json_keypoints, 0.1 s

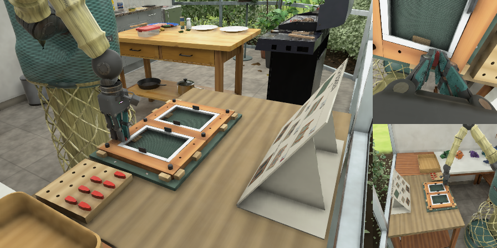R 572 -386 50, -1 0 -100, -3 -100 0, 13. Base. Camera 1162 -937 493, -46 75 -48, 87 49 -5
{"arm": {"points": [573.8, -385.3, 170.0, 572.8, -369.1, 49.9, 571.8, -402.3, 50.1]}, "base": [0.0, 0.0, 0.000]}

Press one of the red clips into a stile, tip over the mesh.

{"arm": {"points": [573.7, -385.7, 169.1, 572.9, -362.1, 49.0, 571.4, -409.7, 49.1]}, "base": [0.0, 0.1, 0.000]}
